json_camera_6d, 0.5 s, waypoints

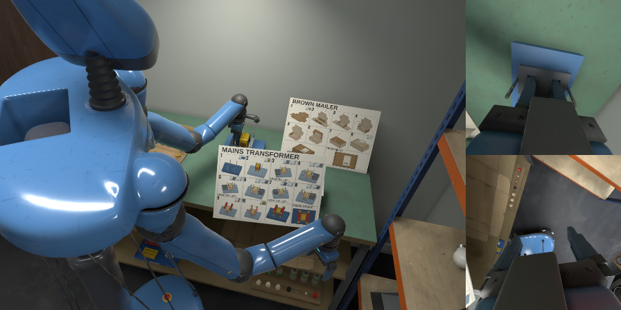R 302 390 1167, -4 76 65, 38 62 -69, 94. L 21 -75 1645, -4 76 65, 23 -63 74, 32. Base. Camera 1936, 4 -76 -65
{"right": {"position": [0.302, 0.390, 1.167], "rotation": [0.925, -0.219, 0.311, 0.378, 0.616, -0.691], "gripper": 0.094}, "left": {"position": [0.021, -0.075, 1.645], "rotation": [-0.972, -0.183, 0.149, 0.232, -0.628, 0.743], "gripper": 0.032}, "base": [0.000, 0.000, 0.000]}

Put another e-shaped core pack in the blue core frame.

{"right": {"position": [0.302, 0.390, 1.167], "rotation": [0.925, -0.219, 0.311, 0.378, 0.616, -0.691], "gripper": 0.094}, "left": {"position": [0.021, -0.075, 1.645], "rotation": [-0.971, -0.187, 0.147, 0.233, -0.628, 0.743], "gripper": 0.047}, "base": [0.000, 0.000, 0.000]}
